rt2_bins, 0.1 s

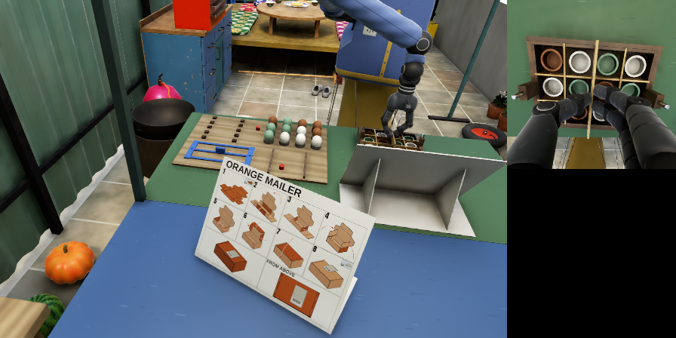R 579 178 907, 2 0 -100, 24 -97 0, 0, tips 0 -10 176, 15 11 177, -15 10 177. Base. Camera 1977 146 1604, -75 -32 -59, -42 91 3

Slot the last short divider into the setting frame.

0 128 128 127 127 130 128 255 128 128 128 128 128 128 128 128 128 128 128 128
